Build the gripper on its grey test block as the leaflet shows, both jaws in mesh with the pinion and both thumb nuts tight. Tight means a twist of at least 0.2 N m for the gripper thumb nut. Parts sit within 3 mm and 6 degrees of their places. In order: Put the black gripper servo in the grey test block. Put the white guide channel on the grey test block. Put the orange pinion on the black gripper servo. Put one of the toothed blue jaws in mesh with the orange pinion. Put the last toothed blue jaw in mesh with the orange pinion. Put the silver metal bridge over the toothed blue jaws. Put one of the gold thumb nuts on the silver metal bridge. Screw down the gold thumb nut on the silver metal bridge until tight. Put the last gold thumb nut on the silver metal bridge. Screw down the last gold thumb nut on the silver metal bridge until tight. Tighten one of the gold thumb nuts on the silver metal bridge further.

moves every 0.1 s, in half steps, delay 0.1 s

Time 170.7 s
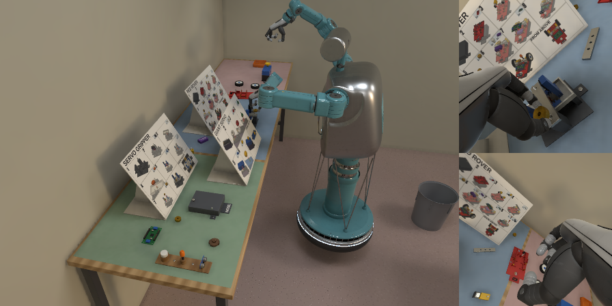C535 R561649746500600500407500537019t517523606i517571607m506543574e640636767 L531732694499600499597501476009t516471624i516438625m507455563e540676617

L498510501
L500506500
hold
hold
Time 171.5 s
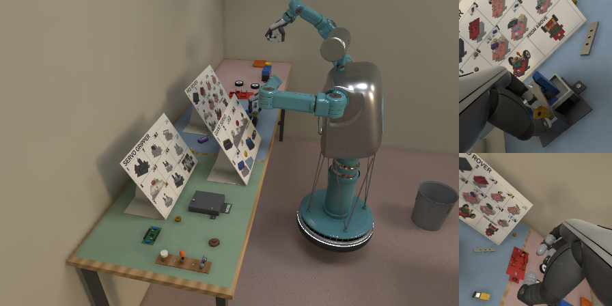C535 R561649746500600500407500537019t517523606i517571607m506543574e640636767 L531735694499600498597500476009t516471624i516438625m507455563e540678618

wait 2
Lt502490498i501509498
Lt500497499i500503499
Lt500501500i500499500
Lt500501500i500499500
Lt500502500i500498500
Lt500502500i500498500
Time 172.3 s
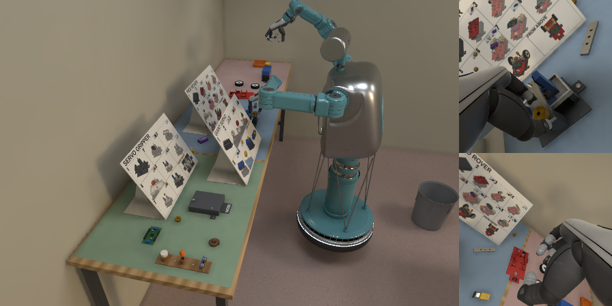C535 R561649746500600500407500537019t517523606i517571607m506543574e640636767 L531735694499600498597500476012t516473624i516436626m507455563e540678618

Lt500506500i500493500m500500502
Lt500505500m500501506
Lt500503500
Lt499500500m499500506
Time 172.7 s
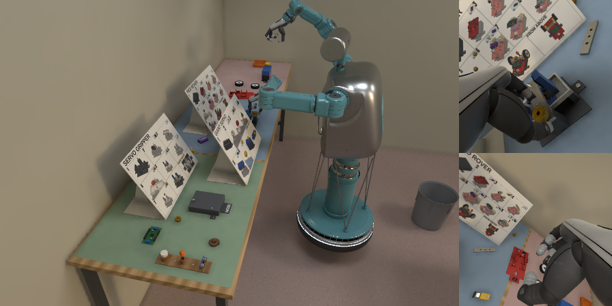C535 R561649746500600500407500537019t517523606i517571607m506543574e640636767 L531735694499600498597500476020t516478624i516430626m507456567e540678618

Lm499500506
L502498499502500499500
L501496498506500498500m500500502
Li499500500m500500502
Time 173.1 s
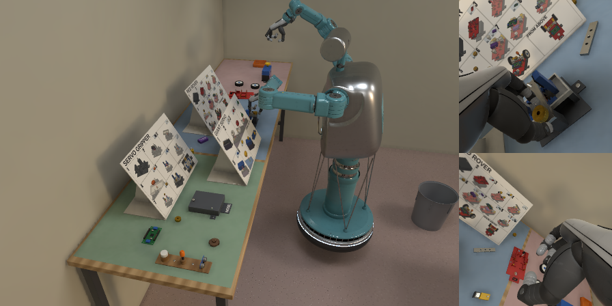C535 R561649746500600500407500537019t517523606i517571607m506543574e640636767 L531735694499600499597500476020t515478624i516429626m506456573e540678618

hold
L500500500
hold
L498500501
L489500513
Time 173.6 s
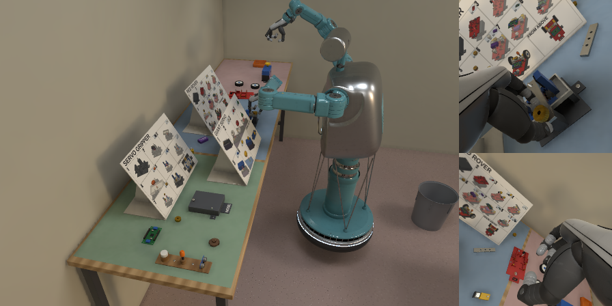C535 R561649746500600500407500537019t517523606i517571607m506543574e640636767 L531735694500600500597500476020t515478624i515429626m506457574e540678616

L482500524
L485500513
L490500493
L493500481
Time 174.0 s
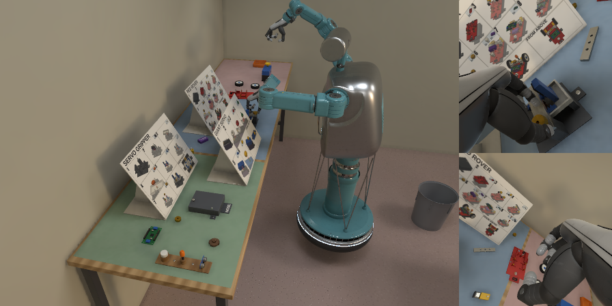C535 R561649746500600500407500537019t517523606i517571607m506543574e640636767 L529735697500600500597500476024t515482625i515429626m506457574e541678619

L496500478500498500500t499494500e495492481
L518500474e495492483
L539500475t497493499e497496488
L535500492
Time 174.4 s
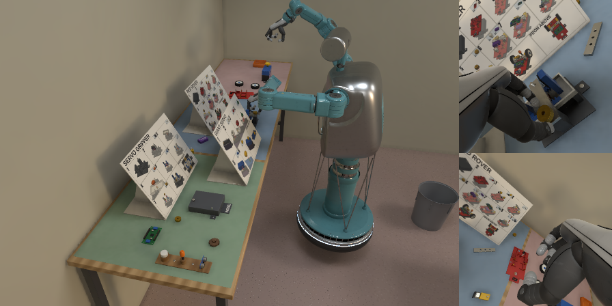C535 R561649746500600500407500537019t517523606i517571607m506543574e640636767 L532735692500600500597500477019t516477625i515429626m506457574e539678614

L518500512t499500500
L510500520t500502500
L506500523i501504499
L482500524i502506499
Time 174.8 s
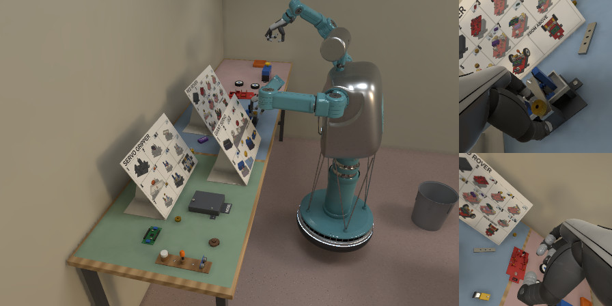C535 R561649746500600500407500537019t517523606i517571607m506543574e640636767 L534734694500600500597500478021t515477624i514424626m506457574e540678618

L460500521i502507499
L464500506i500503500
L483502490i499500500
L491500482t500498500
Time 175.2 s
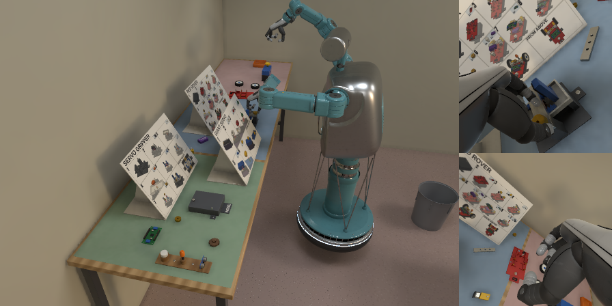C535 R561649746500600500407500537019t517523606i517571607m506543574e641636767 L529734696500600500597500477022t517481625i515430625m506457574e540678618

L496502478i500499500
L518502474t496495499e493494481
L539502475t496494499e496494487
L535500492t498497500e501496502
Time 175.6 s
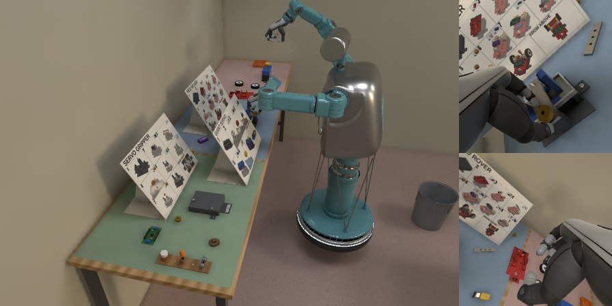C535 R561649746500600500407500537019t517523606i517571607m506543574e640636767 L532735692500600500597500477019t515477624i515429625m506456574e539678614

L520500511t501500500
L510502520
L505500524t501501500i501505500
L482500524i501507499
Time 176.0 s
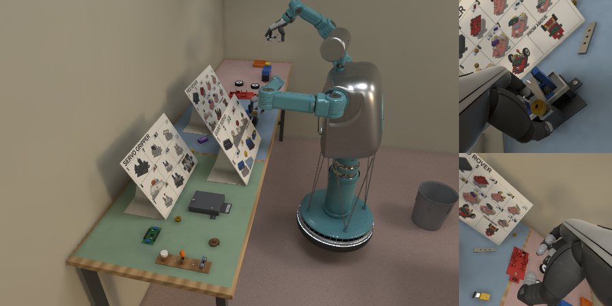C535 R561649746500600500407500537019t517523606i517571607m506543574e640636767 L534735694500600500597500478021t515477624i515424626m506456574e540678618

L460500521i501507499
L462500506i500503500
L483500490i500499500
L491500482
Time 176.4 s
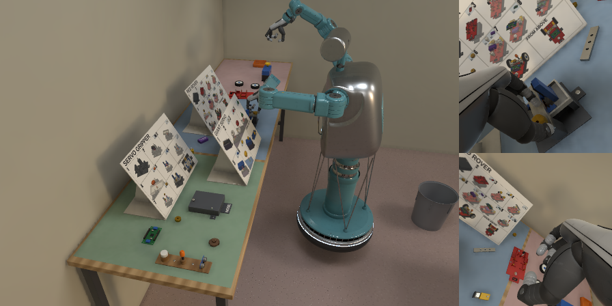C535 R561649746500600500407500537019t517523606i517571607m506543574e640636767 L529735697500600500597500477022t517481625i516430625m506457574e541678619

L496500478
L518500474t496495499
L539500475t495494499i499500500e496494487
L537500492t498497499
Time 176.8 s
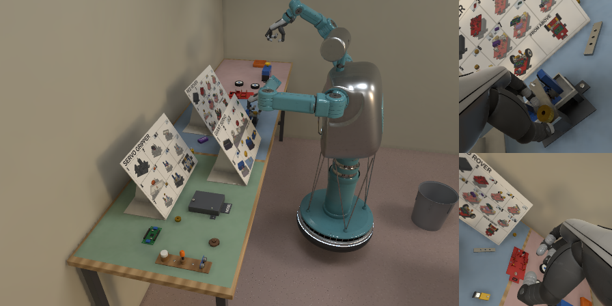C535 R561649746500600500407500537019t517523606i517571607m506543574e640636767 L532735692500600500597500477020t515477624i516429625m506456574e539678614

L518500512t500500501
L510502520t501501500
L505500524i501505500
L482500524i502506500
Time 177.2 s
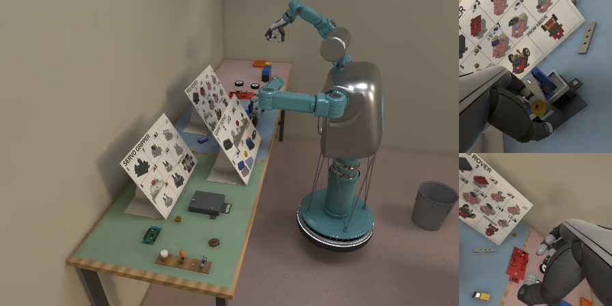C535 R561649746500600500407500537019t517523606i517571607m506543574e640636767 L534735694500600500597500478022t514477624i514424626m506456574e540678617

L460500521i502507499
L464500506i500503500
L483500492i499500500
L493500490i499498500
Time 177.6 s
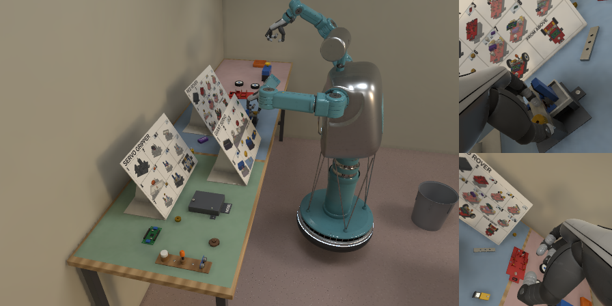C535 R561649746500600500407500537019t517523606i517571607m506543574e640636767 L529735697500600500597500477022t516481624i516430625m506457574e541678619

Lt498496500
Lt497495500
Lt497494500
L496502495t496493499
L495502489t496493499
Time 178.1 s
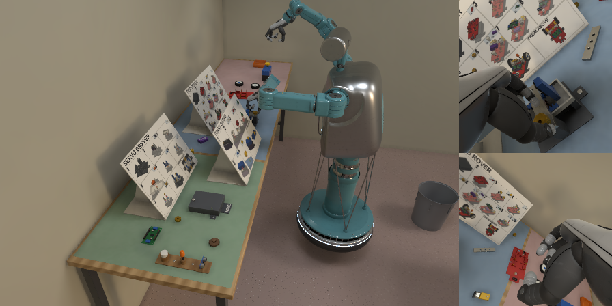C535 R561649746500600500407500537019t517523606i517571607m506543574e640636767 L528734696500600500597500477023t517481625i515429625m506456574e540678618

L497502480t495492499
L516502475e495494483
L537502475t495492498e497492488
L535500492t499497499
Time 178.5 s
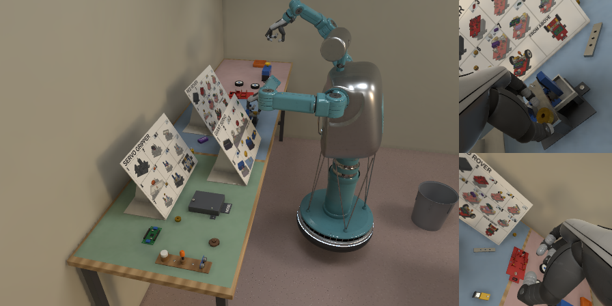C535 R561649746500600500407500537019t517523606i517571607m506543574e640636767 L530735693500600500597500477019t514477625i515429625m506456574e540678615

L519500509t502502500
L510500520t502504501
L505500524t502504501i501505500
L482500526
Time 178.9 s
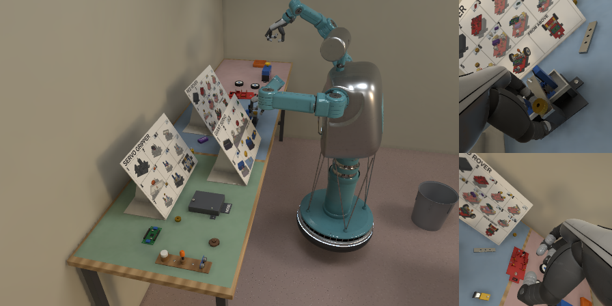C535 R561649746500600500407500537019t517523606i517571607m506543574e640636767 L534735693500600500597500478020t514475624i514424625m506456574e540678617

L460500521i501507500
L462500506i500503500
L483500490i500500499
L491500482i500499500
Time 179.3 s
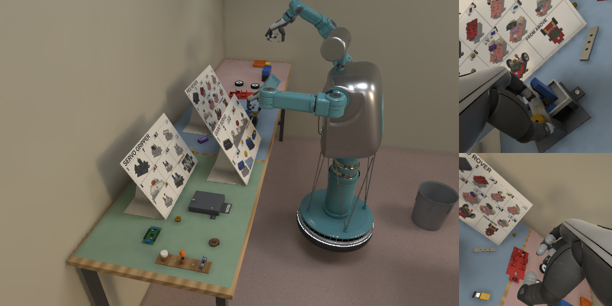C535 R561649746500600500407500537019t517523606i517571607m506543574e641636767 L529735697500600500597500477021t515480625i515430626m506457574e541678619

L496502478t498496499
L518502474t497495499
L539502475t496494499e496494487
L537500492
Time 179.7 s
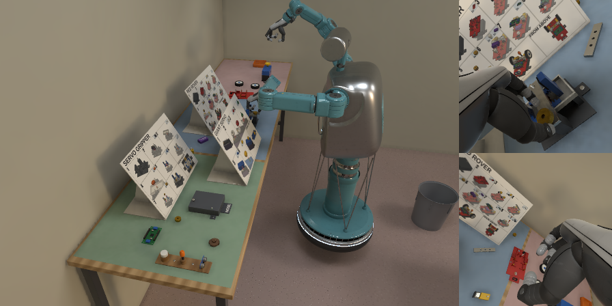C535 R561649746500600500407500537019t517523606i517571607m506543574e640636767 L531735692500600500597500477020t515478624i515429626m506456574e539678614

L520500511t500499500
L510502520t501501500
L505500524i501505499
L482500524i501507499
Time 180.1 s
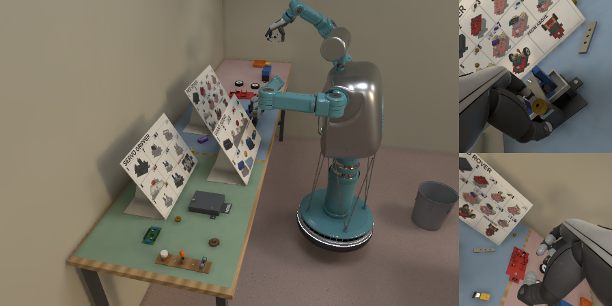C535 R561649746500600500407500537019t517523606i517571607m506543574e641636767 L534735694500600500597500478021t515477624i515424626m506456574e540678618

L460500521i501507499
L464500506i500502500
L483500490
L491500482i499499500
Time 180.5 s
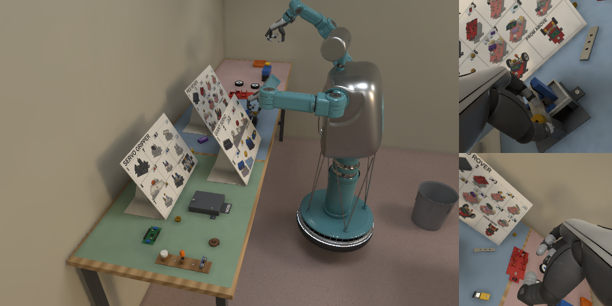C535 R561649746500600500407500537019t517523606i517571607m506543574e641636767 L529735697500600500597500477021t516480624i516430625m506457574e541678619

L496502478
L518502474t496495500i500499500
L539500475t496494499e494494487
L536500494t498497500e501492502
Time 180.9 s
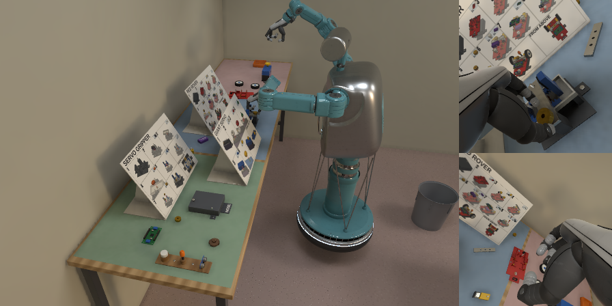C535 R561649746500600500407500537019t517523606i517571607m506543574e641636767 L530735693500600500597500477021t516480624i515429625m506456574e540679615

L518500512t501500500
L510500520t501501500i500503500
L506500521i500505500
L482500524i501507499
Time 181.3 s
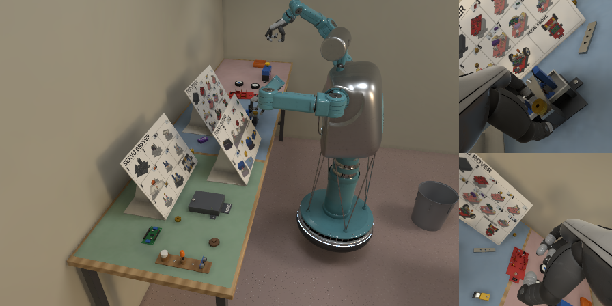C535 R561649746500600500407500537019t517523606i517571607m506543574e640636767 L534735694500600500597500478022t515477624i514424626m506456574e540678618

L460500521i501508499
L462500506i500503499
L483500490i500499500
L491500482
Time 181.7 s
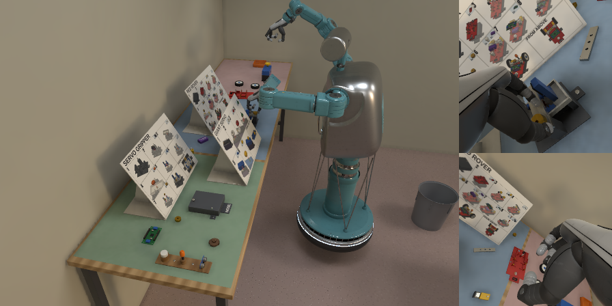C535 R561649746500600500407500537019t517523606i517571607m506543574e641636767 L529735697500600500597500477021t516480624i515431625m506457574e541678619

L496502478
L518502474t496495499
L539502475t496494499e494496487
L537500492t498497500e501494502
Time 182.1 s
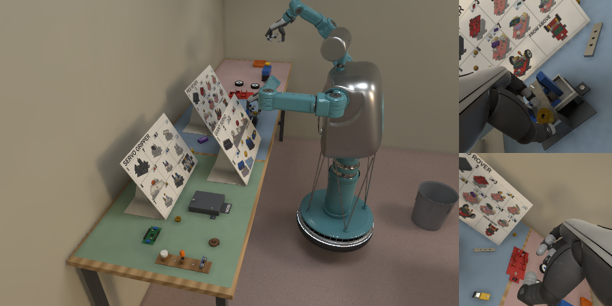C535 R561649746500600500407500537019t517523606i517571607m506543574e641636767 L530735693500600500597500477021t516479624i516429625m506456574e540678615

L518500512t500500501
L510500520i500503500
L505500524t501501500i500505500
L482500524i501507500
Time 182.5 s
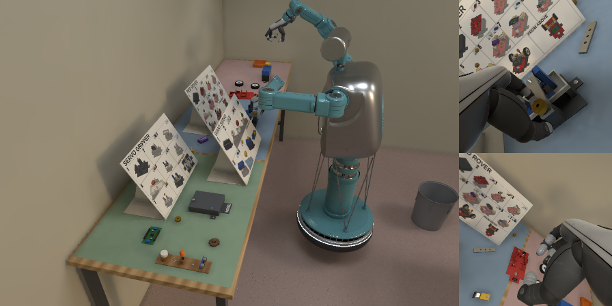C535 R561649746500600500407500537019t517523606i517571607m506543574e640636767 L534735693500600500597500478022t514477625i515424626m506456574e540678617

L460500521i501507499
L464500506i500503500
L483500492i500499500
L493500490
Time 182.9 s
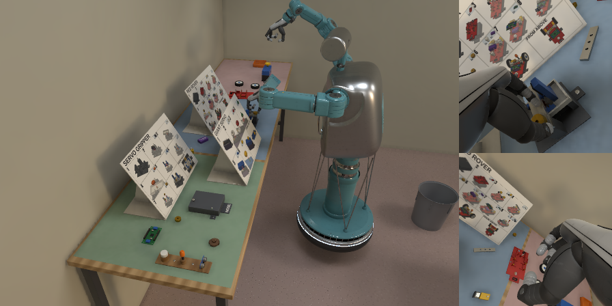C535 R561649746500600500407500537019t517523606i517571607m506543574e641636767 L529735697500600500597500477021t516480625i515431625m506457574e541678619

Lt498496500
Lt497495500
Lt496494499
L496502495
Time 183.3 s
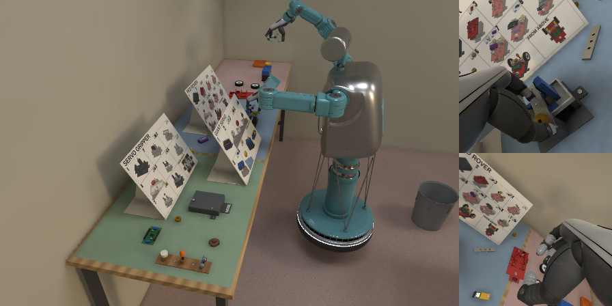C535 R561649746500600500407500537019t517523606i517571607m506543574e641636767 L528735696500600500597500477023t518481625i515429626m506456574e540678618

L495502489t495493499
L495502483t495493499
L516502475t494492499
L539502475t495491498e494494487
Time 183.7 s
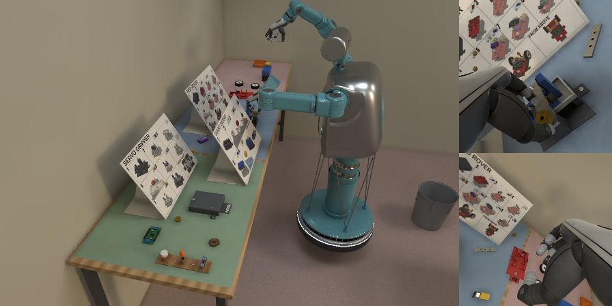C535 R561649746500600500407500537019t517523606i517571607m506543574e641636767 L530735693500600500597500477019t514477624i515429626m506456574e540679615

L535500492t499496499
L518498512t502502500
L510500520t503505501
L506500523i500504499
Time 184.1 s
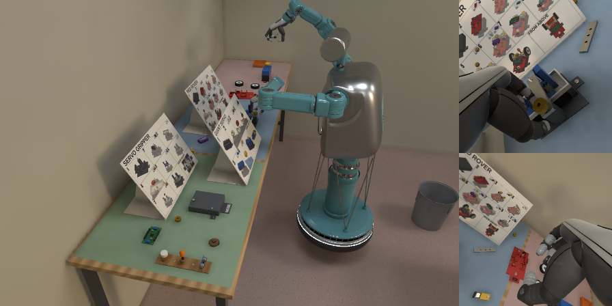C535 R561649746500600500407500537019t517523606i517571607m506543574e640636767 L534735693500600500597500478019t513474624i515424626m506456574e540678616

L482500524i501507499
L458500522i501507499
L462500506i500503500
L483500490i500499500
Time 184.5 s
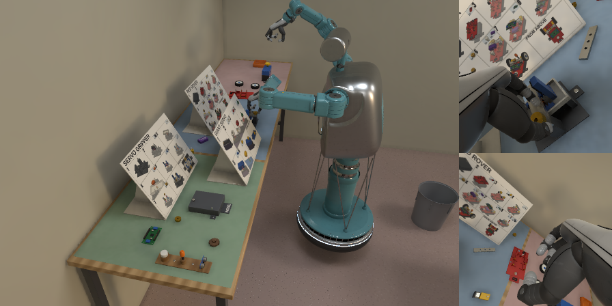C535 R561649746500600500407500537019t517523606i517571607m506543574e640636767 L529735697500600500597500477020t515479625i515430625m506457574e541678619

L493500481
L496502478t498496499
L518502474t497495499e495494483
L539500475t496494499e497494488
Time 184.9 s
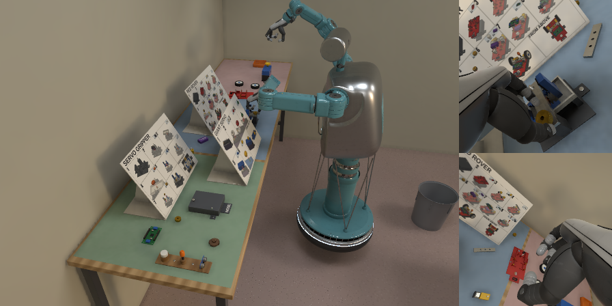C535 R561649746500600500407500537019t517523606i517571607m506543574e640636767 L529735694500600500597500477023t517481625i515429625m506456574e540679616

L537500492t498497500e501496502
L518500512t500500501
L510500520t501501500i500503500
L505500524t501501500i501505500
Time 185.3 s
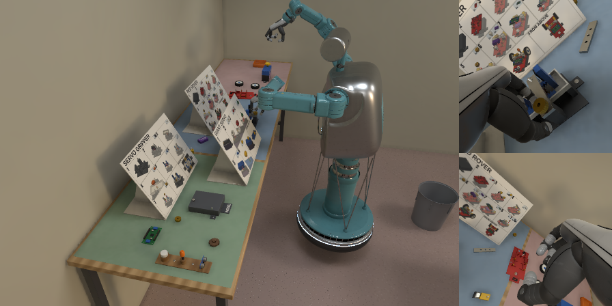C535 R561649746500600500407500537019t517523606i517571607m506543574e640636767 L534735693500600500597500478021t514477625i515424626m506456574e540678616

L482500524i501507500
L460500521i501508499
L462500506i500503500
L483500490i500499500
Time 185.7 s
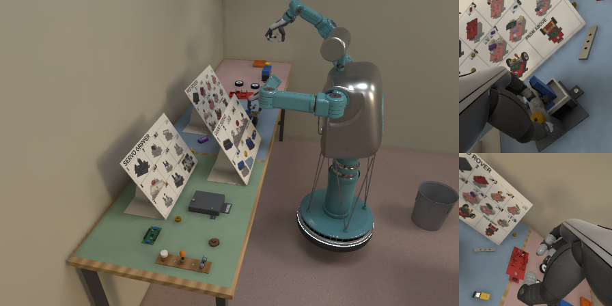C535 R561649746500600500407500537019t517523606i517571607m506543574e640636767 L529735697500600500597500477021t516480625i516431625m506457574e541678619

L491500482
L496502478t497496500
L518502474t496495499
L539502475t496494499e496494487
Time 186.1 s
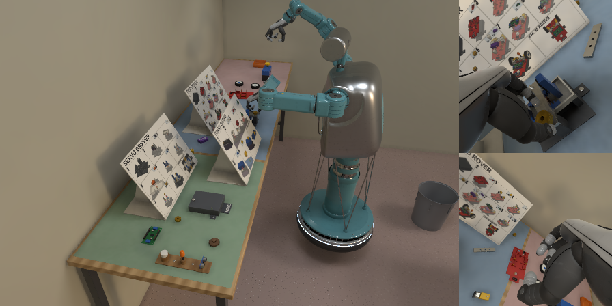C535 R561649746500600500407500537019t517523606i517571607m506543574e640636767 L530735693500600500597500477021t516479625i516429626m506456574e539678615

L537500492
L520500511t501500500
L510502520t501501500
L505500524i500506499
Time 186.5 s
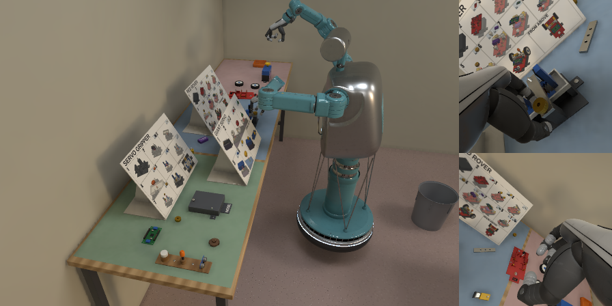C535 R561649746500600500407500537019t517523606i517571607m506543574e640636767 L534735693500600500597500478021t515477624i515424626m506456574e540678616

L482500524i500507499
L460500521i500507499
L462500506i500503500
L483500490i500499500
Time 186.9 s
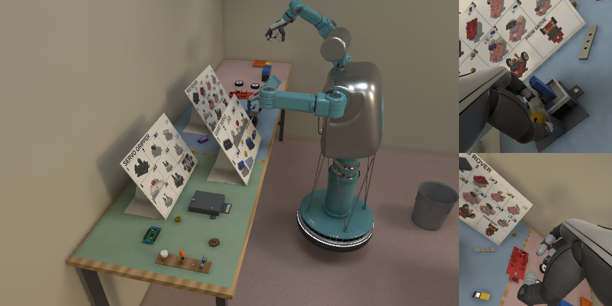C535 R561649746500600500407500537019t517523606i517571607m506543574e640636767 L529735697500600500597500477020t515478624i515430625m506457574e541678619

L491500482
L496502478t497496500
L518502474t496495500
L539500475t496494499e496494487
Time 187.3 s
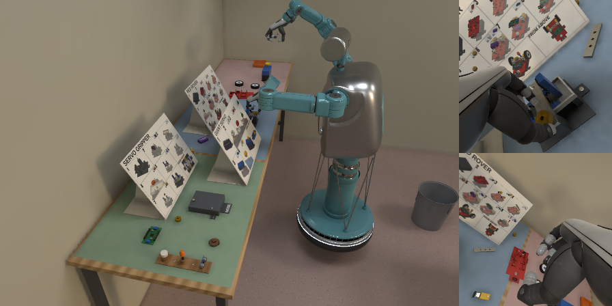C535 R561649746500600500407500537019t517523606i517571607m506543574e641636767 L529735694500600500597500477023t517481625i515429625m506456574e540679616

L537500492
L520500511t501500500
L510502520
L505500524i501505500
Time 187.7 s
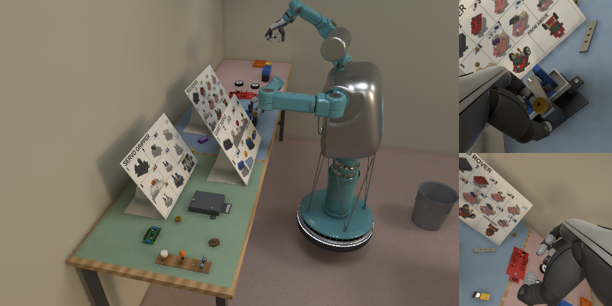C535 R561649746500600500407500537019t517523606i517571607m506543574e640636767 L534735693500600500597500478021t515476624i514424626m506456574e540678616

L482500524t500501500i501507500
L460500521i501508500
L462500506i501503500
L483500492i500499500
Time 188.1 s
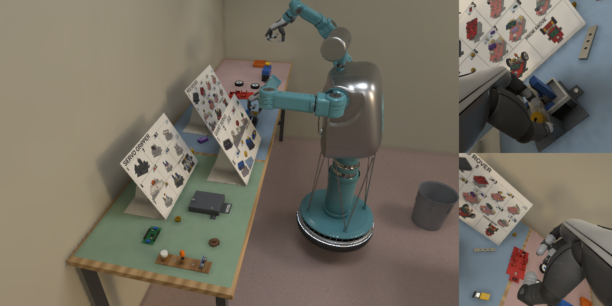C535 R561649746500600500407500537019t517523606i517571607m506543574e641636767 L529735697500600500597500477020t515479624i515430626m506457574e541679619

L493500490
L496500493t498496500
Lt497495500
Lt496494500
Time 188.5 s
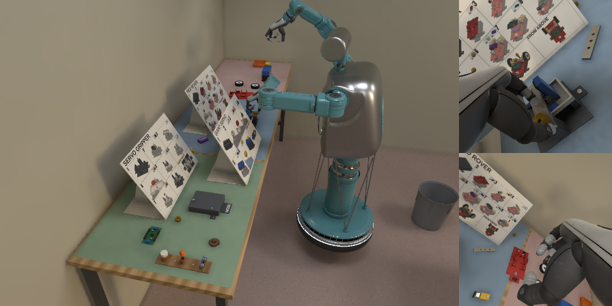C535 R561649746500600500407500537019t517523606i517571607m506543574e641636767 L528735696500600500597500477024t518481625i515429626m506456574e540679618

L496502495t496493499
L493502490t495493499
L495502483t495492498
L518502474e493492483
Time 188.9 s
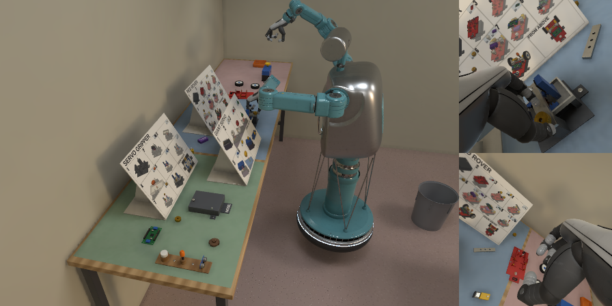C535 R561649746500600500407500537019t517523606i517571607m506543574e641636767 L528735695500600500597500477023t517481625i515429626m506456574e540679617

L539502475t495491498
L535500492t499497499
L518498512t502503501
L510500520
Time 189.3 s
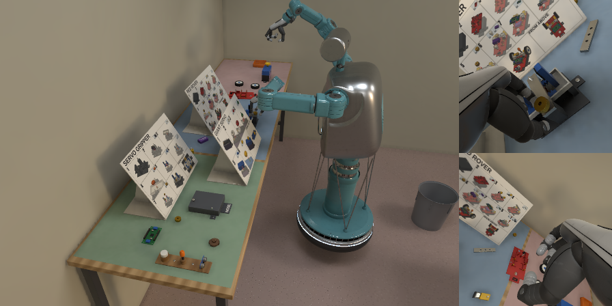C535 R561649746500600500407500537019t517523606i517571607m506543574e640636767 L534735692500600500597500478018t513474623i515425626m506456574e540678616

L505500524t502504501i500505499
L482500524i501507499
L460500521i501507499
L462500506i501503500
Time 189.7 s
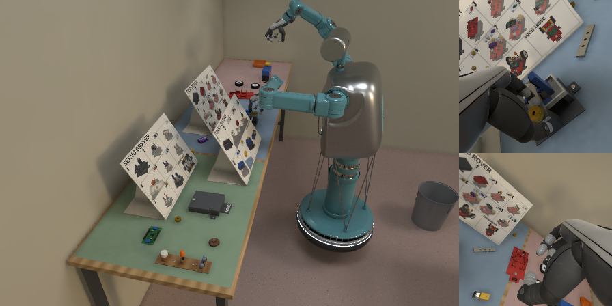C535 R561649746500600500407500537019t517523606i517571607m506543574e640636767 L531735696500600500597500477019t515477624i515429625m506457574e540678619

L483500490i500499500
L491500482
L496502478t498496499
L518502474t497494499e495494483
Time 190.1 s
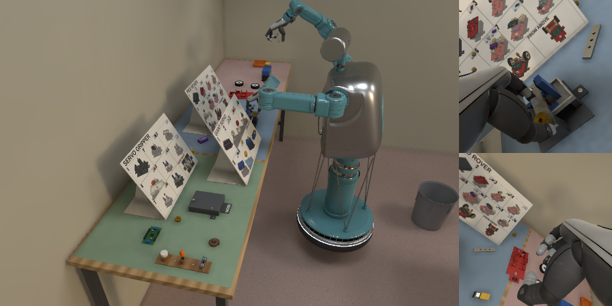C535 R561649746500600500407500537019t517523606i517571607m506543574e640636767 L528735695500600500597500477024t518482625i515429625m506456574e540679617

L539500475e497492488
L537498492
L520500511t500500501
L510502520t500501500i500503500
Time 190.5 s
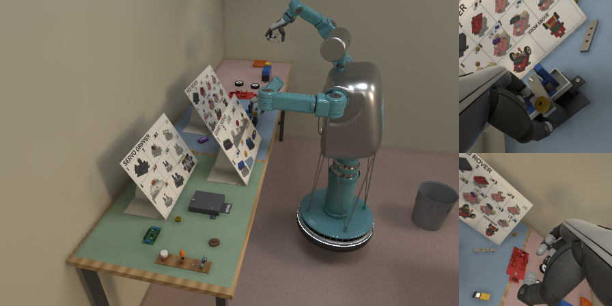C535 R561649746500600500407500537019t517523606i517571607m506543574e640636767 L534735692500600500597501478020t515476624i515425626m506456574e539678615

L505502524i501505500
L482500524i501507500
L460500521i501508499
L462500506i500503499
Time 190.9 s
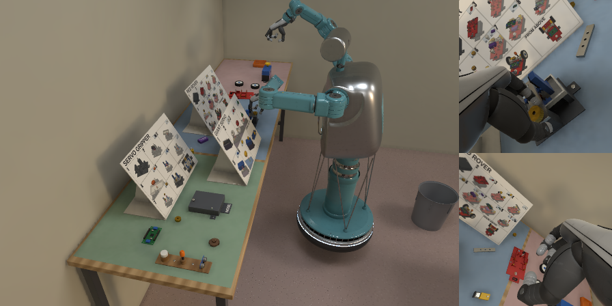C535 R561649746500600500407500537019t517523606i517571607m506543574e640636767 L532735696500600500597500477020t515477624i515429626m506457574e541678619

L483500490i500499500
L491500482
L496500478t498496500
L518500474t497494500
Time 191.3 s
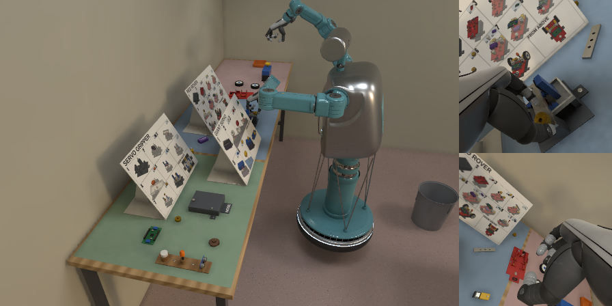C535 R561649746500600500407500537019t517523606i517571607m506543574e640636767 L528735694500600500597500477024t517482625i516429625m506456574e540679616

L539500477e497494488
L536500494
L517500510t500501500
L510502520
